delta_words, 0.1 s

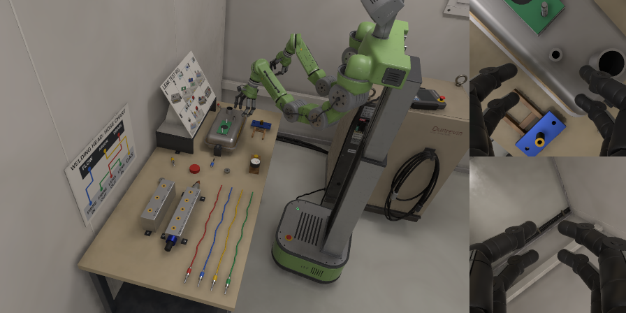R 317 924 1868, -28 90 33, -70 -43 57, 22, tips 18 -19 147, 18 19 146, -18 19 146, -18 -19 147. L 107 989 1507, -29 94 -17, -49 0 87, 65, tips 18 41 146, 18 -40 147, -18 -41 147, -18 41 146. Base. Camera 1136, 5 66 75, 100 -7 0

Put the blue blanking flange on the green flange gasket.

R left 1 near 1 tipaway 0 open 1t500500500i500501500m500501500r500500500 L right 47 down 25 away 31 tipaway 1 cw 23 tipleft 2 close 1t500500500i500500500r500500500 B500500500
